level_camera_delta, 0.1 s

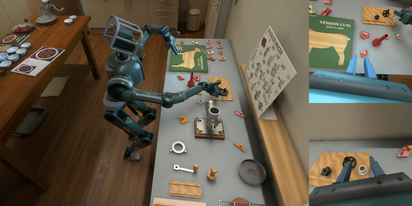R 470 1047 1075, 84 51 19, 23 0 -97, 52. L 136 888 1397, 48 87 -12, -25 0 -97, 21. Base. Camera 1118, -4 73 69, 100 5 0

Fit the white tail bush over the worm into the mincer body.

R504503501500500500500 L500500500 B500500500
